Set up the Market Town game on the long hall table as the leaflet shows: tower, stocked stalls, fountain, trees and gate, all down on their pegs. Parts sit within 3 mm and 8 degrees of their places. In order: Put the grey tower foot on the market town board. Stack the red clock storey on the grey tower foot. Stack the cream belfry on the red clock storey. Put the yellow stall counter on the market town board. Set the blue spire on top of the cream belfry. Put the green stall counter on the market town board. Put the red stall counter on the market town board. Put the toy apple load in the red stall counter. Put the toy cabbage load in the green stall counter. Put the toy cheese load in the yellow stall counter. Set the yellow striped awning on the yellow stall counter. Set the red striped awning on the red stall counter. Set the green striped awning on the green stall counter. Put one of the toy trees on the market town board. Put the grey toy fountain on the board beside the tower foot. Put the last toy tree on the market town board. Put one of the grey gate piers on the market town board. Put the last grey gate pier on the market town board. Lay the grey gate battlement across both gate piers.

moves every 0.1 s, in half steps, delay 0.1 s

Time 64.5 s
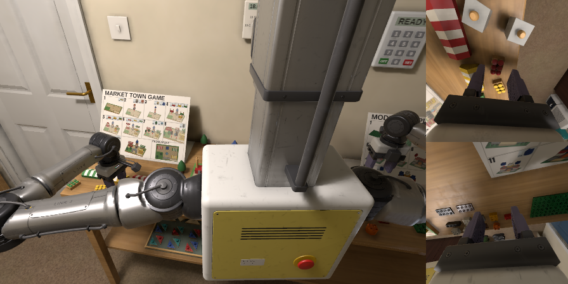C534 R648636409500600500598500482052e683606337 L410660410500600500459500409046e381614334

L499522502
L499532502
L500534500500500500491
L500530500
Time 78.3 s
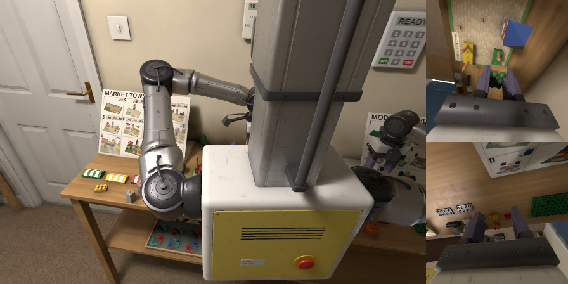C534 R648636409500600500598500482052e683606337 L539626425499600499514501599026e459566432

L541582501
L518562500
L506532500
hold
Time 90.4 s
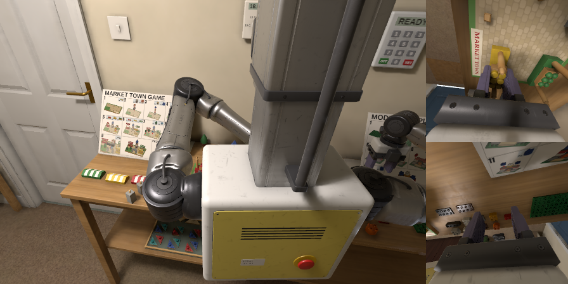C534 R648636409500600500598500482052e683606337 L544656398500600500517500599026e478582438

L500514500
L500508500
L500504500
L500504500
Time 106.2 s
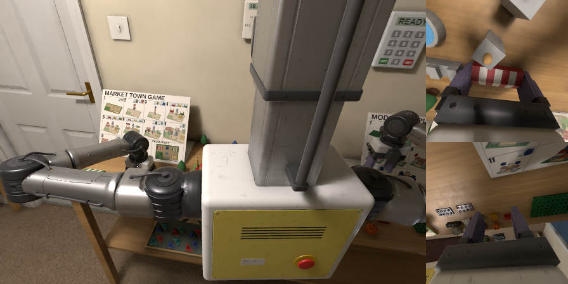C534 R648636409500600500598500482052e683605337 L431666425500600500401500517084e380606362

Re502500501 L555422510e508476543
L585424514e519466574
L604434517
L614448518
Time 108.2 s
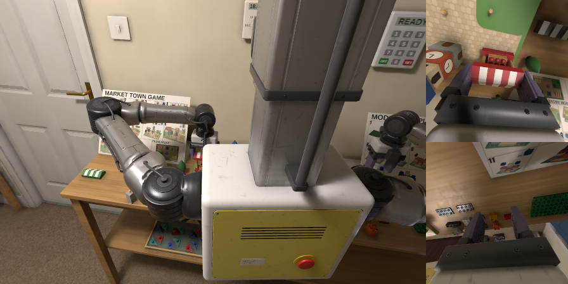C534 R648636409500600500598500482052e683606337 L493646435500600500401500516084e413591418

L500510500
L500506500
L500504500
hold
hold
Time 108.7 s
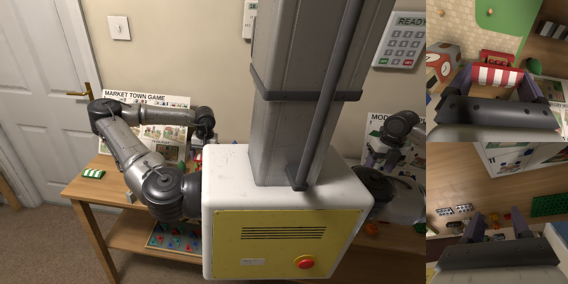C534 R648636409500600500598500482052e683606337 L493647435500600500401500516084e413592419

L500500500
hold
hold
hold
L500500500500500500511
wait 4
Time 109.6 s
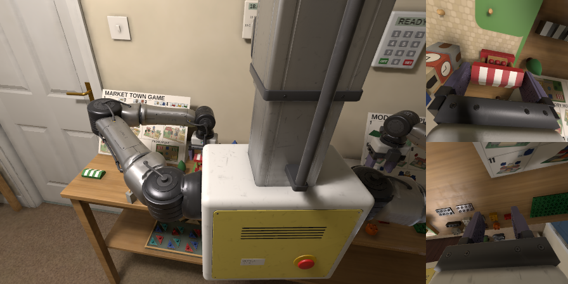C534 R648636409500600500598500482052e683606337 L493647435500600500401500516094e413592419

hold
L500494500
L500482500
L497470500500500500468
L494462500
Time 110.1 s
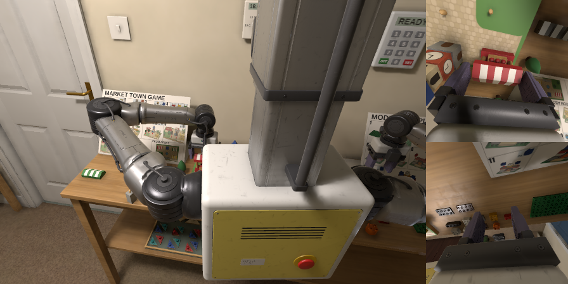C534 R648636409500600500598500482052e683606337 L493645435500600500401500516094e413591418

L482462500500502500500
L453476500500504500500
L421492501500510500500
L393500499500522500500
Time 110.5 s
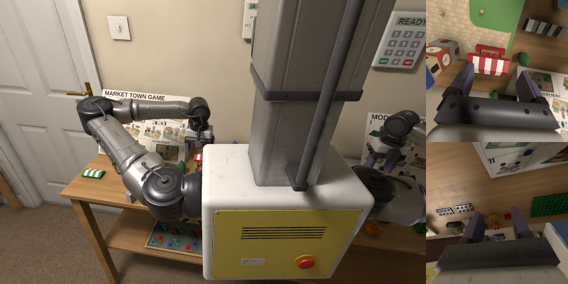C534 R648636409500600500598500482052e683606337 L486639435500600500402500519076e409589414

L381504498500536500500e420522403
L377508500499548502500e426520398
L375510502499556502500e436526399
L377512500500560500500e448530401
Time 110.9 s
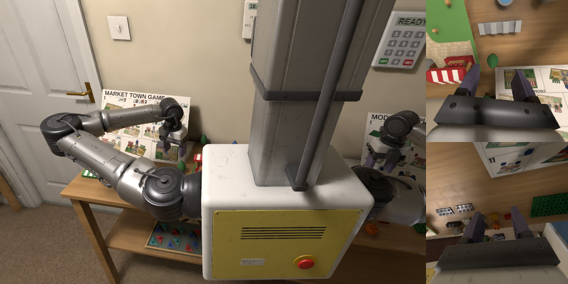C534 R648636409500600500598500482052e683606337 L463639435500600500409500541062e393593394

L377514500500562500500e458526404
L374516500502562501500e469526410
L375516502502562501500e475520415
L377518500500564500500
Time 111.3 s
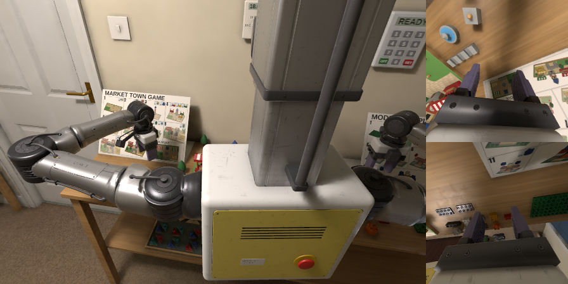C534 R648636409500600500598500482052e683606337 L433643435500600500441500580062e383599373

L378520501499564502500
L377522500500562503500
L377524503502560501500
L378528501500556500500
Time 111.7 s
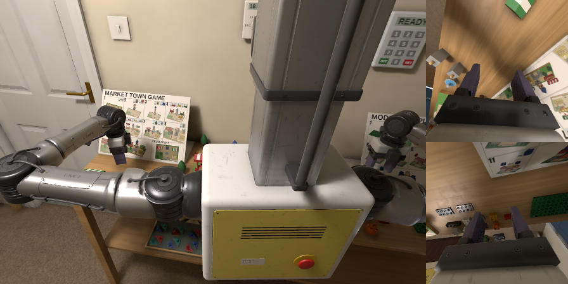C534 R648636409500600500598500482052e683606337 L407647434500600500483500599062e380603359

L381532501502548501500
L388536502502534501500
L407540502500522503500
L439540503
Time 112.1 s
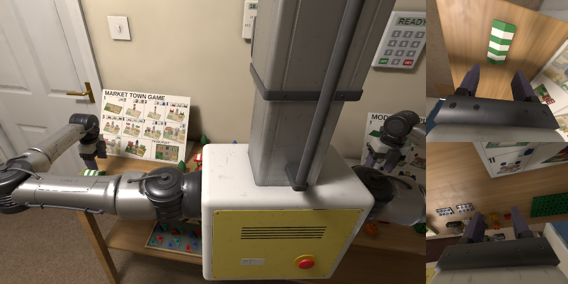C534 R648636408500600500598500482052e683606337 L382654434501600500514500599062e379604353

L468532504500504500500
L489518504
hold
hold
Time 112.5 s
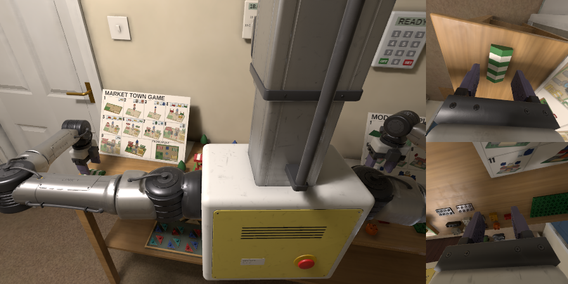C534 R648636409500600500598500482052e683606337 L375660434501600500517500599062e379605353

hold
hold
hold
L500498503
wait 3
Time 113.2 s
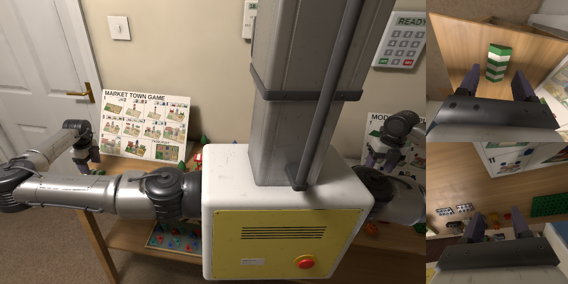C534 R648636409500600500598500482052e683606337 L376660435500600500517500599062e379605354

L501510498
L501522498
L500532500
L500534500500500500490
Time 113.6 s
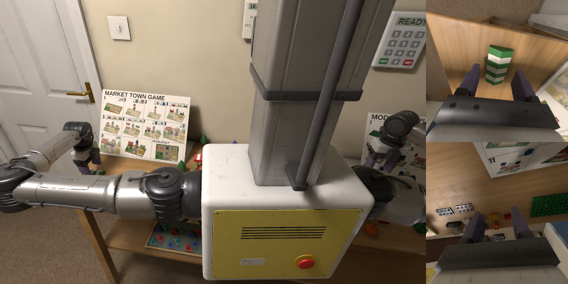C534 R648636409500600500598500482052e683606337 L376663435500600500517500599062e379605354

L500530500
L500522500502500501471
L500514500
L500506500500500500500
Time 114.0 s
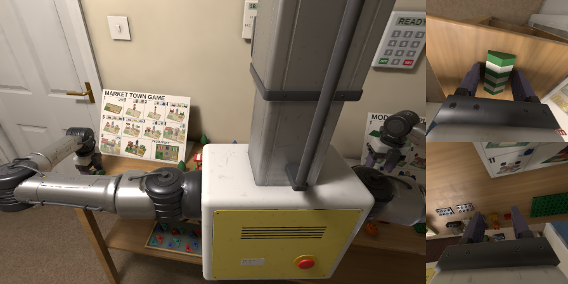C534 R648636409500600500598500482052e683606337 L376668435500600500517500599061e380606355

hold
hold
hold
hold
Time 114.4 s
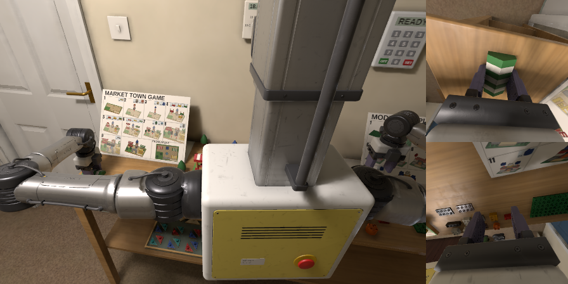C534 R648636409500600500598500482052e683606337 L376669435500600500517500599041e380606355

hold
L503482497
L511460496
L536440489
L566430478
L590430471
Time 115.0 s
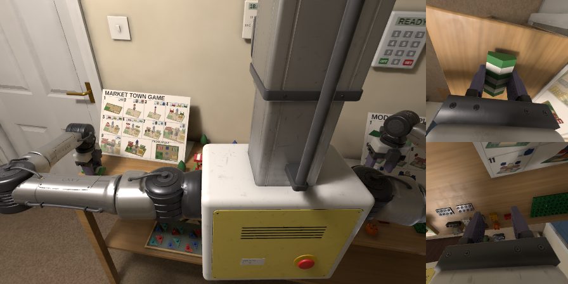C534 R648636409500600500598500482052e683606337 L379661434500600500517500599041e379605352

L602436469
L612440470
L614444471
L617448471
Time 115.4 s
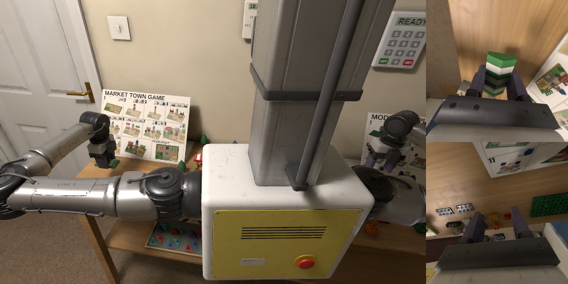C534 R648636409500600500598500482052e683606337 L400647427499600501517500599041e379604348

L617452474
L620456476
L622458480
L625460483
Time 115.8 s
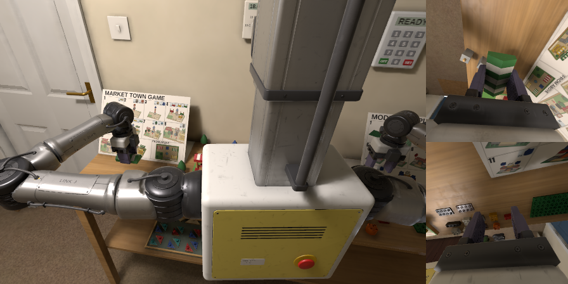C534 R648636409500600500598500482052e683606337 L425636422499600500517500599041e380602355

L624462484e522456592
L627464487e533440604
L631462488e545438617
L631468491e559438621
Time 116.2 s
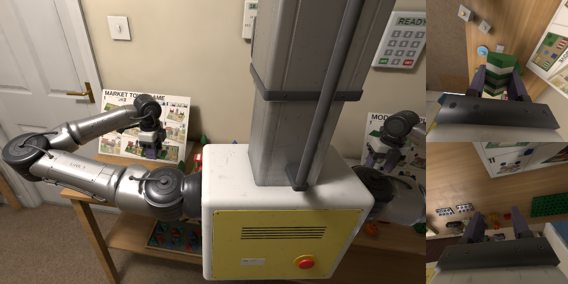C534 R648636408500600500598500482052e683606337 L451628419499600500517500599041e384595375

L629474494
L628476498
L631478501
L632484502e615446603
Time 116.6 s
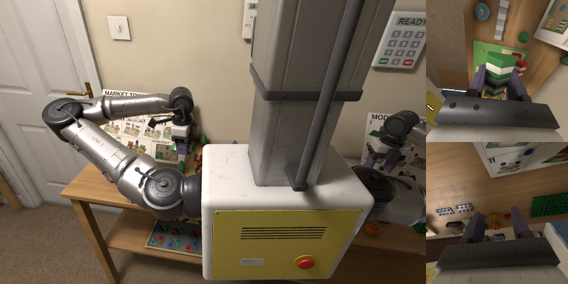C534 R648636409500600500598500482052e683606337 L479622417499600500517500599041e399582401

L631488504e622452591
L631492509e629460580
L632498512e632472570
L632508515e633484560
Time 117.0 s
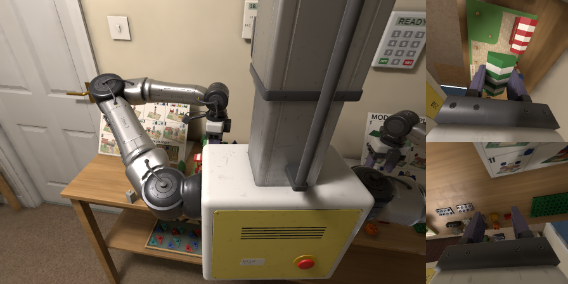C534 R648636409500600500598500482052e683606337 L506619419499600500517500599041e425572421

L630518516e632496552
L625534520e627508542
L617552520
L595574518
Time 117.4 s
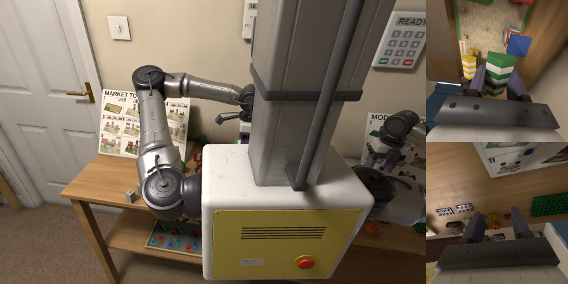C534 R648636409500600500598500482052e683606337 L533623422499600500517500599041e453570432

L571586513
L540578508
L517558504
L506532502
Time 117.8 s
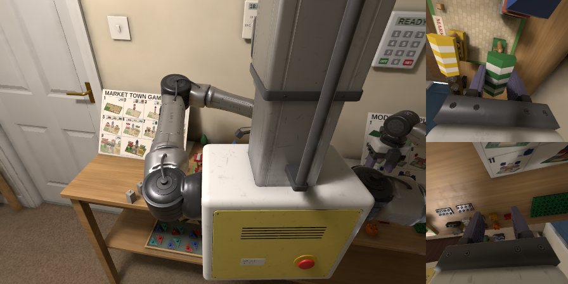C534 R648636409500600500598500482052e683606337 L549639425499600500517500599041e469579438

hold
hold
L500500500
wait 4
L498502499
hold
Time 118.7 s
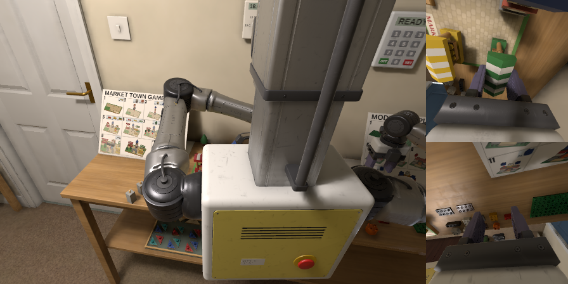C534 R648636409500600500598500482052e683606337 L549643425500600500517500599041e470582438

L500500500
hold
L500502500
L498508499
L498514499
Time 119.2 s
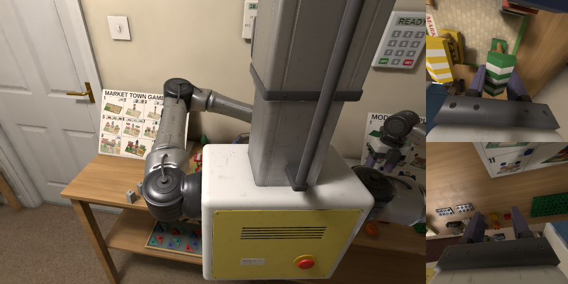C534 R648636409500600500598500482052e683606337 L549643425500600500517500599041e470582438

L500516500
L500516500
L500512500
L500508500
